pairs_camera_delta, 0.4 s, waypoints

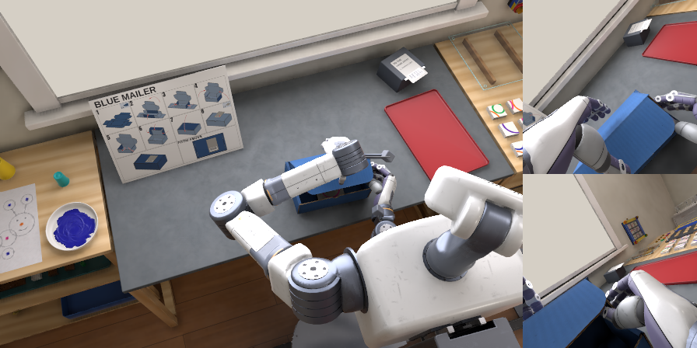R 325 -17 1389, -52 -61 60, 77 -63 2, 0, tips 16 41 124, 22 58 126, 4 53 124, -12 52 120, -27 52 109. L 225 -27 1308, 0 52 85, 3 85 -52, 92, tips 15 7 124, 21 -100 125, 4 -100 125, -13 -101 122, -27 -100 105. Base. Camera 1349, 0 -46 -89

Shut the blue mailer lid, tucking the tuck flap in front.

R: position x=+0 y=+0 z=+0 rotation rx=+0.1 ry=-0.1 rz=-0.4 thumb thumb_x=-6 thumb_y=+12 thumb_z=-5 index index_x=-1 index_y=-13 index_z=-4 middle middle_x=+0 middle_y=-1 middle_z=+0 ring ring_x=+0 ring_y=+0 ring_z=+0 little little_x=+0 little_y=+0 little_z=+0 | L: position x=+8 y=+2 z=+2 rotation rx=+0.9 ry=+0.4 rz=-0.2 grip=+1 thumb thumb_x=+0 thumb_y=+0 thumb_z=+0 index index_x=+0 index_y=+0 index_z=+0 middle middle_x=+1 middle_y=+0 middle_z=+0 ring ring_x=+0 ring_y=+0 ring_z=+0 little little_x=+0 little_y=+0 little_z=+0 | base forward=+0 left=+0 turn_left=+0.0
